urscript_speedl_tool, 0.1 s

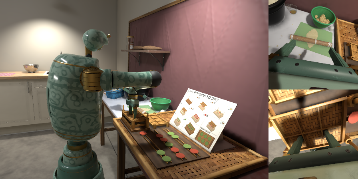R 0 446 1202, 0 100 -1, 36 -1 -93, 72. L -61 359 1586, 70 64 31, 40 1 -92, 110. Base. Camera 563, 1 21 98, 100 -3 0

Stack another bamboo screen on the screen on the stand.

speedl(in_tool([0.004, -0.003, -0.144, 0.00, 0.00, 0.00]), a=5) # right
rq_move(88) # right
speedl(in_tool([0.000, 0.000, 0.000, 0.00, 0.00, 0.00]), a=5) # left
rq_move(0) # left
set_base([0.000, 0.000, 0.00])
